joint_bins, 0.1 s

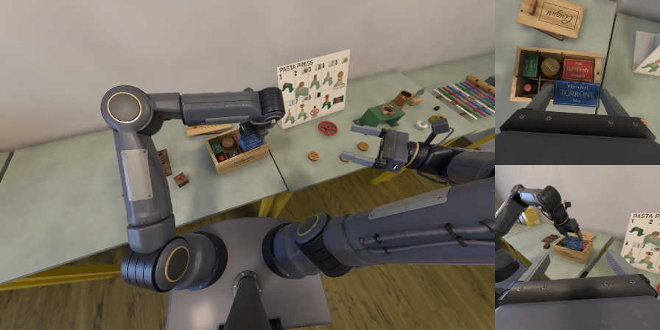R joints 48 -2 -15 115 54 98 49, 311 -332 274, 57 80 -21, 80 -59 -6, 110. L joints -11 57 58 90 100 -90 105, 468 -63 161, 41 15 -90, 36 -93 0, 91. Torso joints 492. Base. Camera 39 -8 649, 50 -4 -86, -9 -100 0

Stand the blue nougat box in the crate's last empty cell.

128 128 128 128 128 128 128 255 129 129 127 130 127 130 130 206 128 128 128 128
